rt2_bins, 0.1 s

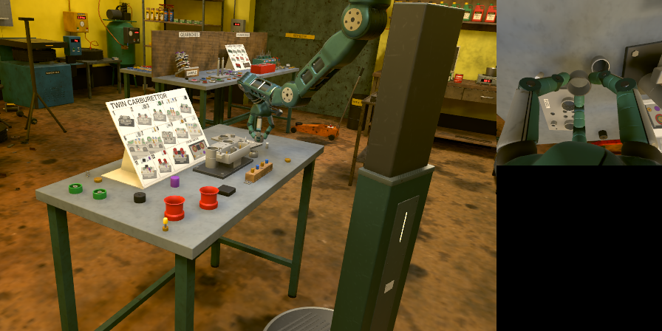R 552 -50 80, 0 -1 -100, 27 96 -1, 34, tips 0 -26 152, 22 13 152, -22 12 152. Base. Camera -660 1031 545, 71 -61 -35, -63 -78 7

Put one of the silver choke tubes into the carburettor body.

0 131 144 133 129 128 141 221 128 128 128 128 128 128 128 128 128 128 128 128
